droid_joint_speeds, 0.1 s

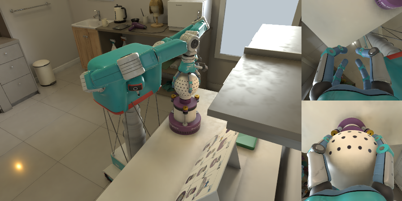R joints 120 24 -77 72 -63 97 25, 426 30 259, -2 -2 -100, -64 -77 3, 113, tips 0 -63 124, 64 0 124, 0 64 124, -62 0 124. L joints 107 87 -73 137 -61 89 6, 298 261 201, 1 0 -100, 38 -93 1, 31, tips 0 22 123, 23 0 123, 0 -22 123, -22 0 123. Torso joints 346. Base. Camera 945 -754 783, -59 59 -55, 74 67 -6

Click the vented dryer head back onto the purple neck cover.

[-0.01, -0.02, -0.01, 0.04, -0.06, -0.04, -0.04, 0.23, 0.000, 0.000, 0.000, 0.000, 0.000, 0.000, 0.000, 0.000, 0.000, 0.000, 0.000, 0.000, 0.00, 0.00, 0.00, 0.00, 0.00, 0.00, 0.00, 0.75, 0.000, 0.000, 0.000, 0.000, 0.000, 0.000, 0.000, 0.000, 0.000, 0.000, 0.000, 0.000, 0.000, 0.000, 0.000, 0.00]
